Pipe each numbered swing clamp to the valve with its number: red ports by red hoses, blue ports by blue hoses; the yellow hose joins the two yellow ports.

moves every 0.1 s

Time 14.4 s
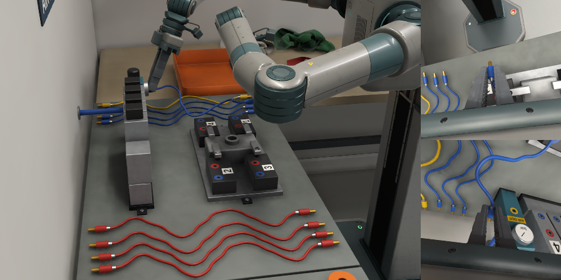C530 R453656605464589474535487407013e504596703 L535658582534593518509516402013e536609490

R542479450501507499500 L486484443500504524500
R534485441501507499500 L483486442499504524500
R527491435501507500500 L480489442498504524500
R522495433500506500500 L477491442498504524500
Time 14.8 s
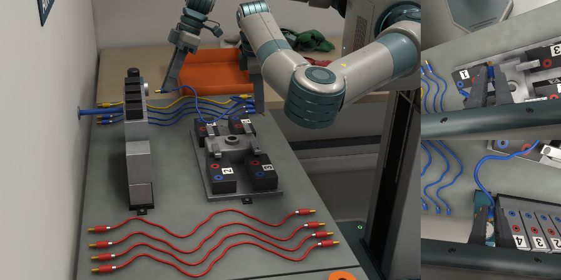C530 R465651590463590477528488405013e501591686 L530654565511598517501517401013e551603473

R518497432500505501500 L474492443497504524500
R516499432500505501500 L471494444497504524500
R515499432500506501500 L469495444496503524500
R515501433499506500500 L468496444496503524500
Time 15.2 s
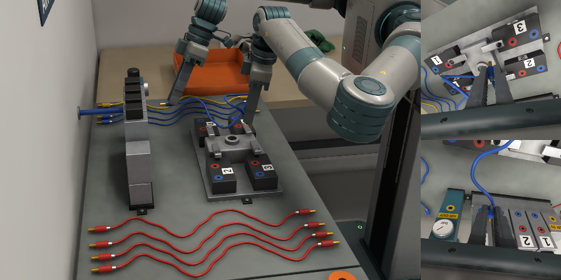C530 R471650563461590481521489403013e501590661 L520651543480597514491512401013e570603459

R511508435499505500500 L467497443496504524500
R506517440499504501500 L467498444496504524500
R496530458500503501500 L468505446496504523500
R487538477 L471515450497503522500
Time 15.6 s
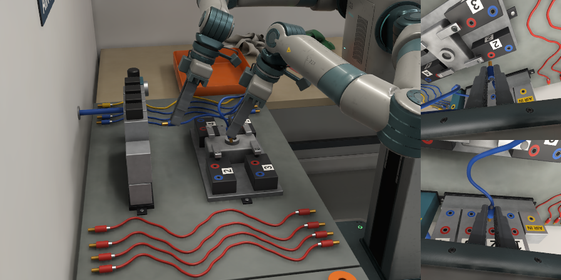C530 R474654544460590483516489402013e505592639 L510651525458590511485505401013e590605451

R485535493 L480530466498502515500e544508488
R488526499 L490541483499501509500
R494512501 L497538497
L501528501
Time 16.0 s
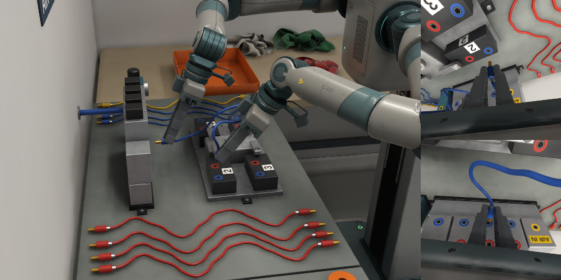C530 R469666540460590484515489402013e506599636 L503663514444582510482500402013e602608448

L502513501
hold
hold
hold
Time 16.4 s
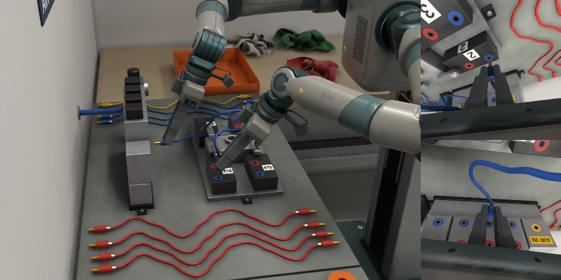C530 R469666540460590484515489402013e506599636 L503667514444582510482500402013e602610448

hold
hold
R501499502 L500499502
R501499503 L500499503
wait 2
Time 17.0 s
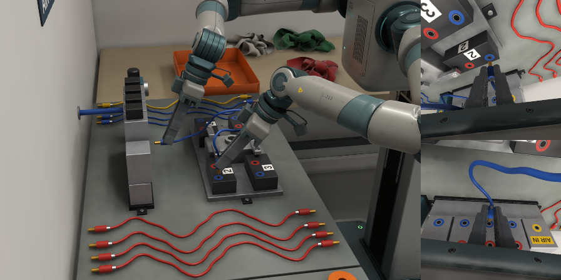C530 R469666540460590484515489402013e506599636 L503667514444582510482500402013e602610448

hold
hold
R497499499 L502502501
R494499498499501500500 L502505501500500501500
R491499498 L502507501
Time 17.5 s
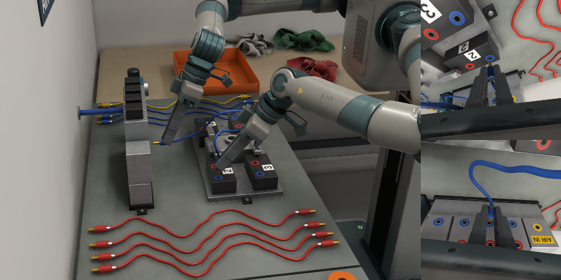C530 R469666540460590484515489402013e506599636 L503667514444582510482500402013e602610448

R492499499 L501508501
R492499500 L501507501
R493499500 L501507501
R495499500 L501504501
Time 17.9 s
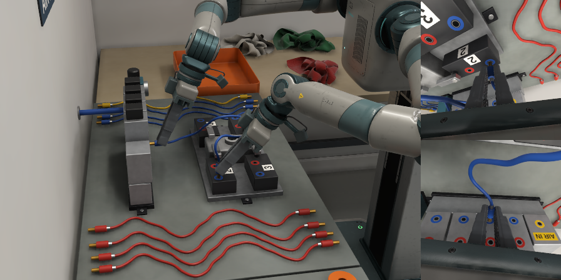C530 R465666539460590483514488402013e506599635 L503670514443581510482500402013e602611448

hold
hold
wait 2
R495499500 L501505501
R491499500500500502500 L501509501
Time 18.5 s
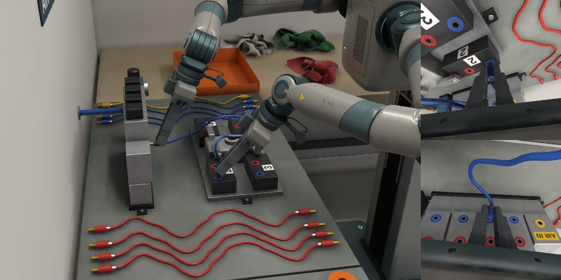C530 R465666539460590483514488402013e507600634 L503671514442581510482500402013e603611448

R487499499499500503500 L501513501500499498500
R485499499499500505500 L501516501499499496500
R484499499499501505500 L501516502
R481499498499501506500 L501517501499500495500
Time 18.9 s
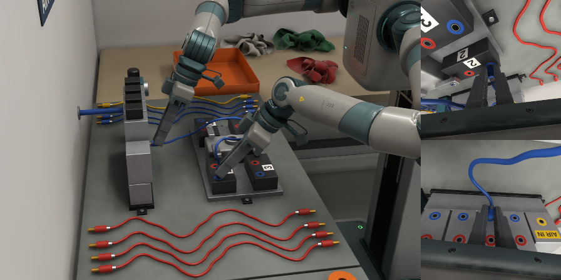C530 R463666539459590483514489402013e507600633 L503672514442581509483499401013e602612448

R480499498498501506500 L502519501
R481499498498500507500 L502520501
R482499498 L502520501500500494500
R483499499 L502518501
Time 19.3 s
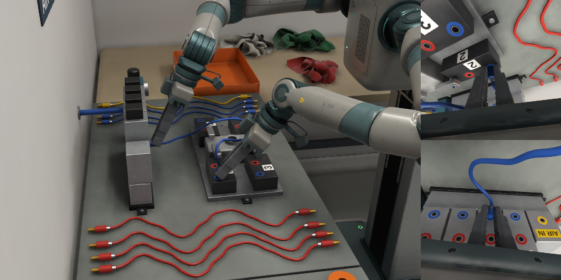C530 R462666539458589483515489402013e507600632 L503674514442581509483498401013e601613449

R488499500499501503500 L502510501501500495500
R494499501499501501500 L502505501501500497500
R499499502499501499500 L502501501501500498500
R502499502499500499500 L501498501501500499500
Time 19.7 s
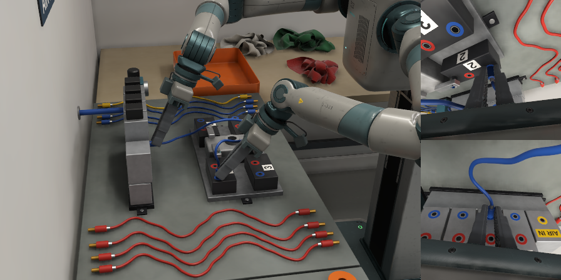C530 R462666539459589483515488402013e507600633 L503674514443581510483500401013e602613448

R503499502500500499500 L501497501
L501497501500500500500
hold
hold
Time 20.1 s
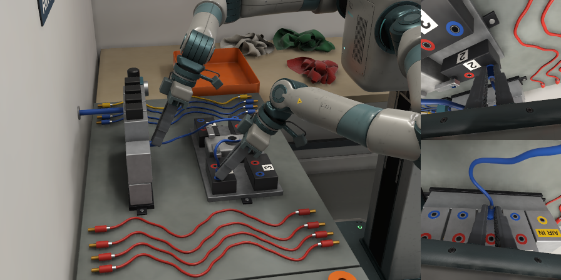C530 R462666539459590483515488402013e506599634 L503674514443582510483500402013e602612448

R502499502500500500510 L501497501500500501510
hold
hold
hold
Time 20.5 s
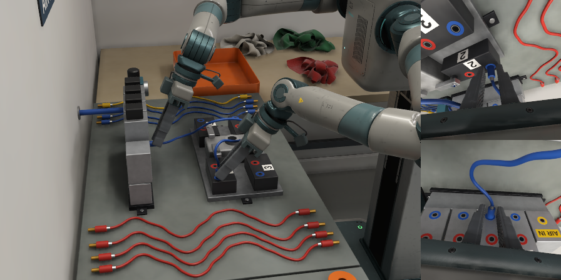C530 R462666539459590483515488402023e507599634 L503673514443581510483500402023e602612448

R503496501 L502496501
R505489502 L506490500
R508477504 L511477500
R512463506 L516463499
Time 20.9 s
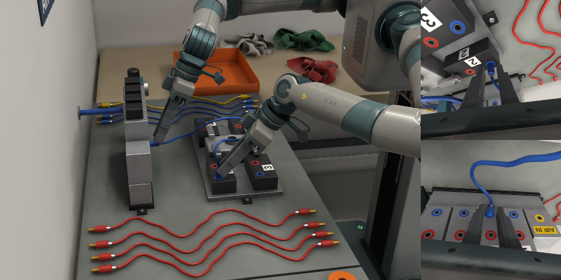C530 R464662539459590483515488402023e506598635 L505669514443581510483500401023e604611448

R513455515 L517450502500500498500
R510455528501500499500 L515440508500500496500
R505464544 L514445522501499491503e471483505
R502478558502500499500 L515460541502499485500
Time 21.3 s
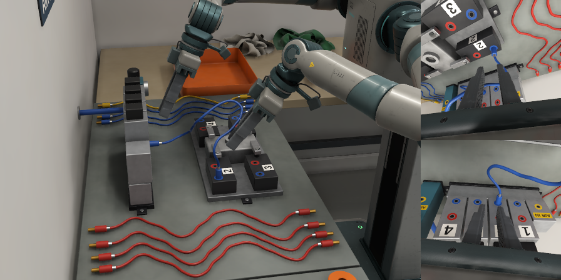C530 R467648549459590484514489402023e504589643 L511651517447584511484502401026e604605447

R501489566502499499503 L517478556503498479500
R501494570502499498500 L518490564503497476500
R501496571502499498500 L519497566503497475503
R501497571502500498500 L519502566502497475500
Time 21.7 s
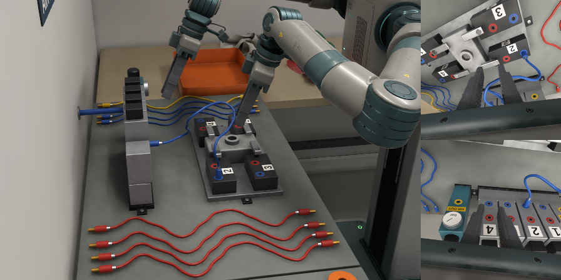C530 R466646572461591485515490402026e501586664 L516647538471595513489510401029e578602455

R500498571503500499500 L518505565501497475500
R498499571503500499500 L516507564501497475500e429498549
R492502570503500498503 L514510564500496475500
R486504568503500498500 L513512564500496475500
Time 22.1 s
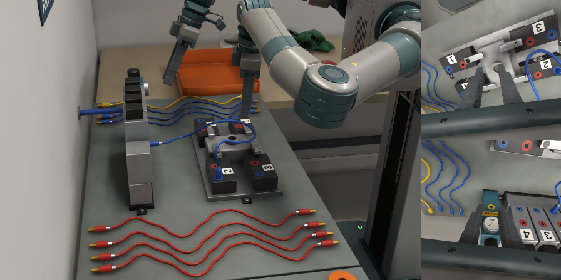C530 R464646595462592488516493401029e502585686 L521650559499599513496513401029e553601471

R476509563503499498500 L512513564499496476503
R466514555503499498500 L511514563499497476500
R456519543503499498500 L511515563499497476500
R448523527 L510516562499497476500
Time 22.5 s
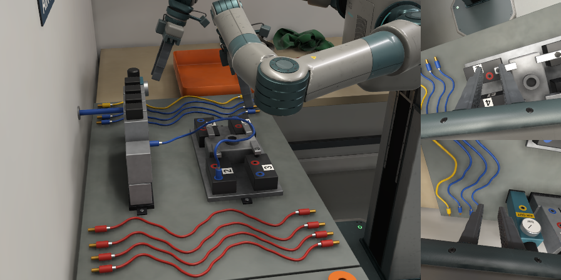C530 R452651613464593490517496401029e504589700 L524655581528595513504512401032e535605491

R443526513503500499500 L510516562499497476500
R440528502 L509516562499497476500
R440528496503500500500 L509515562499496476500
R439528492502499500500 L508515561499496476500
